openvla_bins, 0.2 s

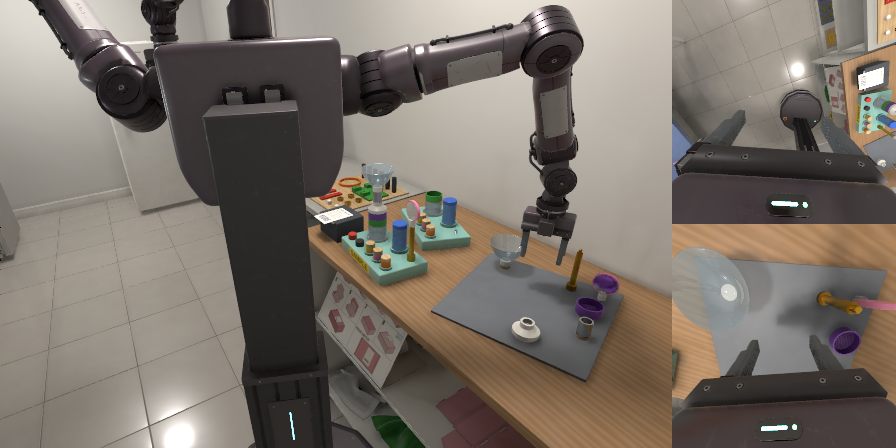R 522 80 1025, 4 89 44, 83 22 -51, 72. L -444 -359 1124, 5 90 44, 99 -10 9, 110. Base. Camera 662, -5 -90 -44

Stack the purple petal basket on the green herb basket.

150 152 106 128 127 128 167 128 128 128 128 128 128 255 128 128 128
